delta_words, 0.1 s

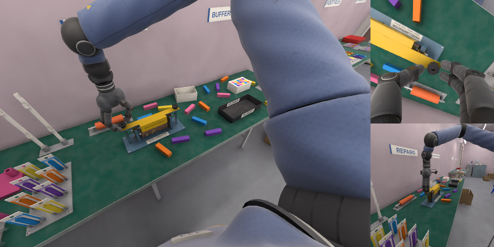R -293 452 457, -1 100 0, -57 -1 -82, 37, tips 0 -30 176, 15 29 178, -15 29 178. Base. Camera 1372, 0 71 71, 100 0 0

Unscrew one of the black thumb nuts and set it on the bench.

R down 1 near 1 cw 24 open 1t500500500i500501500 B500500500
